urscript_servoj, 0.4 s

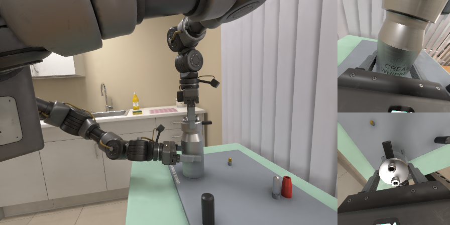R joints 109 35 -108 99 -81 14 35, 540 -274 207, 0 0 -100, -88 -48 0, 76. L joints 58 -9 -110 68 27 -21 -113, 545 -282 91, 54 -83 -12, -84 -55 1, 79. Torso joints 778. Base. Camera 12 -521 339, 83 53 -16, 53 -84 -6
servoj([1.8950, 0.6039, -1.8824, 1.7240, -1.4108, 0.2411, 0.6022]) # right
rq_move(80) # right
servoj([1.0108, -0.1561, -1.9192, 1.1814, 0.4758, -0.3685, -1.9665]) # left
rq_move(71) # left
set_torso([0.778])
set_base([0.000, 0.000, 0.0000])

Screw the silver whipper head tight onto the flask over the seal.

servoj([1.8408, 0.6183, -1.7867, 1.7145, -1.4806, 0.2118, 1.4613]) # right
rq_move(103) # right
servoj([1.0116, -0.1564, -1.9197, 1.1831, 0.4743, -0.3728, -1.9687]) # left
rq_move(94) # left
set_base([0.000, 0.000, -0.0003])
